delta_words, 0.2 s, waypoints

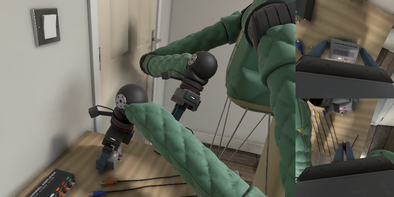R 85 357 599, -43 84 -33, -13 30 94, 10. L -103 449 572, -35 93 6, 18 0 98, 102. Camera 473, 2 41 91, 100 -5 0

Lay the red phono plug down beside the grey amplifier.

R left 33 down 14 away 4 tipaway 5 ccw 3 tipleft 1 close 10 L right 5 up 47 near 7 tipaway 0
